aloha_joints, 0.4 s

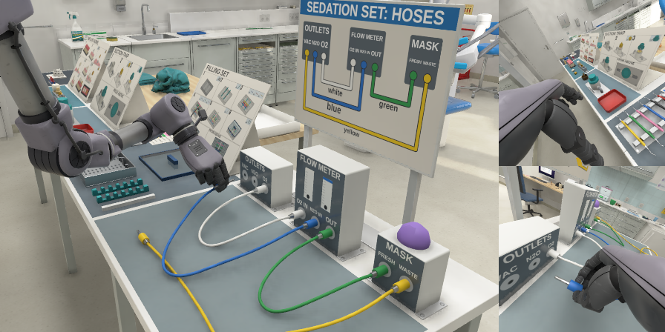R joints 13 -2 76 -41 -93 123, 470 -384 939, 25 -13 -96, -46 -89 0, 10, tips 14 32 124, 22 59 125, 5 56 125, -12 43 56, -28 40 51. L joints 15 -2 116 -23 -93 43, 516 320 1141, 21 -10 -97, -66 -75 -6, 96, tips 15 12 123, 26 -105 124, 5 -106 125, -16 -106 122, -40 -102 103. Torso joints 627. Base. Camera -436 -866 1430, 84 37 -39, 40 -92 0
[0.262, -0.037, 2.023, -0.410, -1.624, 0.747, 1.00, 0.015, 0.012, 0.123, 0.026, -0.105, 0.124, 0.005, -0.106, 0.125, -0.016, -0.106, 0.122, -0.040, -0.102, 0.103, 0.225, -0.026, 1.318, -0.720, -1.626, 2.141, 0.11, 0.014, 0.032, 0.124, 0.022, 0.059, 0.125, 0.005, 0.056, 0.125, -0.012, 0.043, 0.056, -0.028, 0.040, 0.051, 0.627, 0.000, 0.000, 0.000]

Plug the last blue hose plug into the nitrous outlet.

[0.262, -0.035, 2.023, -0.407, -1.625, 0.747, 1.00, 0.015, 0.012, 0.123, 0.026, -0.105, 0.124, 0.005, -0.106, 0.125, -0.016, -0.106, 0.122, -0.040, -0.102, 0.103, 0.290, -0.009, 1.208, -0.694, -1.629, 2.216, 0.00, 0.016, 0.050, 0.118, 0.021, 0.051, 0.122, 0.005, 0.045, 0.120, -0.012, 0.042, 0.056, -0.027, 0.040, 0.051, 0.627, 0.000, 0.000, 0.000]
